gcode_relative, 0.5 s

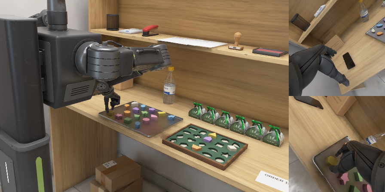R 391 116 36, -1 0 -100, 95 31 -1, 21, tips 13 16 104, 13 62 105, 6 37 62, -8 34 56, -17 33 50. L 361 414 281, 0 0 -100, -100 0 0, 81, tips 13 10 103, 18 -89 104, 3 -90 105, -11 -90 102, -24 -88 86. Base. Camera -454 -818 552, 72 61 -33, 66 -75 5

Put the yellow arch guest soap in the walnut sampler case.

T1 G91 G1 X0.1 Y-0.4 Z-4.7 A0.0 B0.0 C0.0 S11.3
T1 M100 (thumb) 0.2 3.4 0.2
T1 M100 (index) 0.0 -5.8 0.2
